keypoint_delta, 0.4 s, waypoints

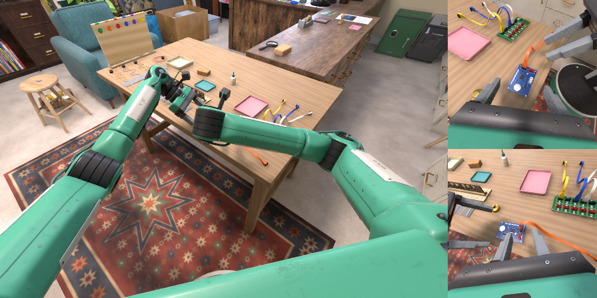R -5 447 498, 16 68 72, 97 2 -23, 41. L -83 471 574, 72 67 -18, -29 5 -96, 89. Camera 542, 0 75 66, 100 0 0

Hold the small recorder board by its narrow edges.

R493517520520505497517502485 L524517504487501489496510487
